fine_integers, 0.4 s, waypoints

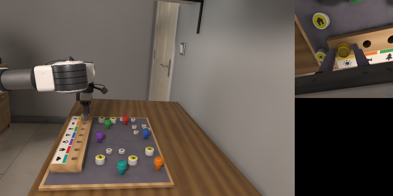R 650 162 57, 1 1 -100, -25 -97 -1, 44. Base. Camera 478 -851 459, 41 87 -28, 91 -41 9
64956,16180,5738,-31087,3973,-68,4446,0,0,0

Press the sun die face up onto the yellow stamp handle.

65803,15518,11320,-31088,3978,-71,3546,-11,2,0
